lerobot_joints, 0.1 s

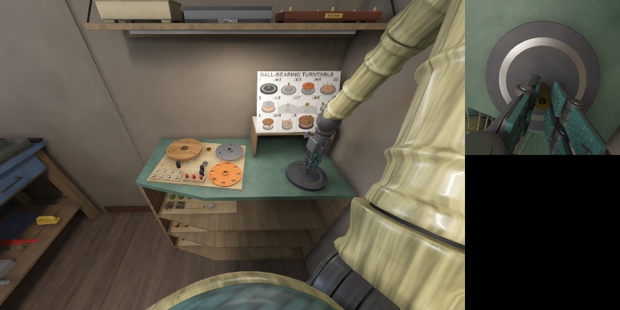R joints 161 28 -40 118 -16 -31 -15, 466 -644 90, 0 0 -100, -30 -95 -1, 17. Torso joints 635. Camera 126 -41 614, 69 -36 -63, -46 -89 0
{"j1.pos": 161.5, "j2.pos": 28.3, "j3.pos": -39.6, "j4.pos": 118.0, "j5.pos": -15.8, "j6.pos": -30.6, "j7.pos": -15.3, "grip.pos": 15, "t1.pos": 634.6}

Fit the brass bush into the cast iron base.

{"j1.pos": 161.3, "j2.pos": 28.4, "j3.pos": -39.5, "j4.pos": 117.9, "j5.pos": -15.8, "j6.pos": -30.3, "j7.pos": -15.3, "grip.pos": 0, "t1.pos": 634.6}
